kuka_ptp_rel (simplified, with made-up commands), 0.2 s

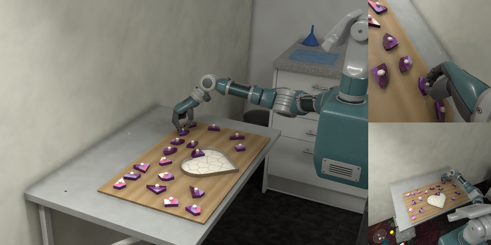R joints 61 38 -45 56 71 -64 -25, 692 -282 36, 0 -1 -100, 87 50 0, 5, tips 15 36 124, 24 57 125, 6 56 125, -9 40 60, -21 39 54. Torso joints 631. Base. Camera -103 1299 849, 41 -82 -41, -89 -45 2

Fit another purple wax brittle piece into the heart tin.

PTP_REL {A1 0.58, A2 0.83, A3 0.24, A4 1.96, A5 0.14, A6 -1.63, A7 0.90}
GRIP(0.0)
SET_ring({ring_x 0.1, ring_y 0.8, ring_z -2.2})
SET_little({little_x -0.3, little_y 1.1, little_z -1.7})
